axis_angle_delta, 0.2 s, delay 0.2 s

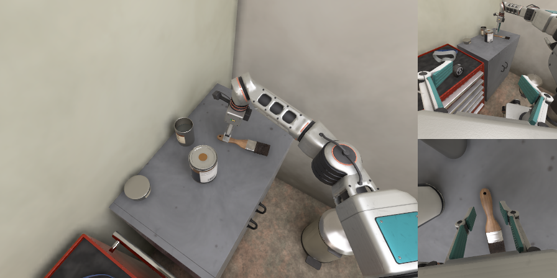R 468 -868 66, 14 -3 -99, -21 -98 0, 57. L 394 110 330, 19 -91 -36, -98 -13 -17, 144. Camera 458 -296 900, 9 -53 -84, -99 -13 -2

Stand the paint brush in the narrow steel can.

right position: -0.3 0.0 -0.7; rotation: 0.68 0.73 0.00 0.6
left position: 0.0 0.0 0.0
